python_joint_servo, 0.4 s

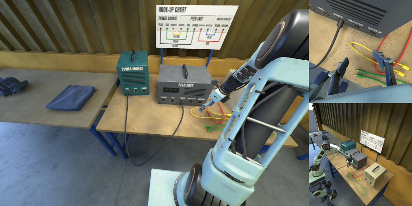R joints 25 28 -2 105 20 44 -79, 511 -168 121, 19 16 -97, 62 -78 -1, 90. Torso joints 345. Base. Camera 0 143 662, 69 7 -72, 10 -100 0
arm.servo_j([0.430, 0.484, -0.038, 1.827, 0.357, 0.765, -1.387])
arm.gripper.move(0.090)
torso.move(0.345)
base.move(0.000, 0.000, 0.000)

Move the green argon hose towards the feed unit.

arm.servo_j([0.525, 0.544, -0.030, 1.704, 0.233, 0.899, -1.649])
